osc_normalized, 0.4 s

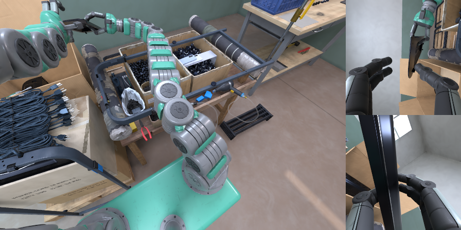R 924 -81 1145, 38 89 23, 37 -38 84, 0, tips 0 -18 141, 12 -5 143, -12 -5 143. L 707 2 1242, 95 -27 -14, -14 4 -99, 45, tips 0 32 146, 12 -30 146, -12 -30 147. Camera 10 -37 1478, 46 -29 -84, -53 -85 0

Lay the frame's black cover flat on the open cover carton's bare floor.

[0.000, 0.000, 0.000, 0.000, 0.000, 0.000, 1.00, 0.000, -0.008, 0.008, 0.000, -0.004, -0.007, 0.000, -0.003, -0.006, 0.120, -0.025, -0.070, 0.000, 0.000, 0.000, 0.48, 0.000, -0.041, 0.000, 0.000, 0.038, 0.000, 0.000, 0.045, 0.000]
